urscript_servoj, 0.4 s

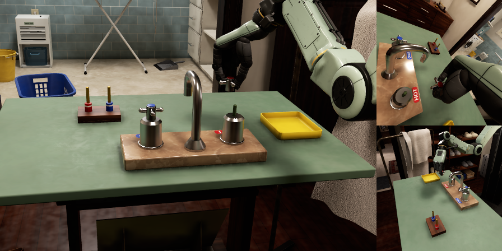R joints 17 36 84 22 -91 -36, 738 -136 958, -2 1 -100, 91 42 -1, 6, tips 20 38 148, 21 73 150, 8 52 78, -13 50 70. Torso joints 645. Base. Camera -83 557 1278, 76 -53 -39, -55 -83 4
servoj([0.2943, 0.6260, 1.4724, 0.3880, -1.5966, -0.6240])
rq_move(242)
set_thumb([0.020, 0.038, 0.148])
set_index([0.021, 0.073, 0.150])
set_middle([0.008, 0.052, 0.078])
set_ring([-0.013, 0.050, 0.070])
set_torso([0.645])
set_base([0.000, 0.000, 0.0000])

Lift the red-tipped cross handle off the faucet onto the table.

servoj([0.3090, 0.6608, 1.1957, 0.4023, -1.3677, -0.7313])
rq_move(255)
set_thumb([0.021, 0.046, 0.146])
set_index([0.023, 0.064, 0.147])
set_middle([0.008, 0.053, 0.076])
set_ring([-0.013, 0.051, 0.068])
set_base([0.000, 0.000, 0.0001])
